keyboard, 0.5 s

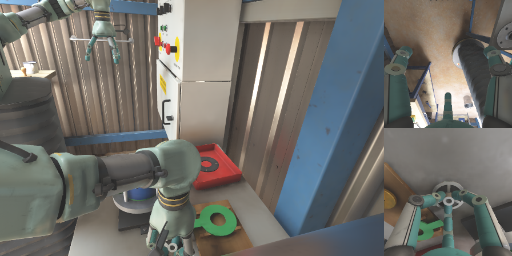R -20 446 293, 0 100 0, -72 0 69, 16, tips 0 -15 146, 14 8 145, -15 9 145. L -372 133 953, 0 100 0, 71 0 -71, 142, tips 0 82 147, 71 -41 147, -71 -41 147. Base. Camera 462, 2 43 90, 100 -5 0

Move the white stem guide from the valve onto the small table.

R> z9 thumb 0 -19 7 index 22 11 10 middle -23 11 11
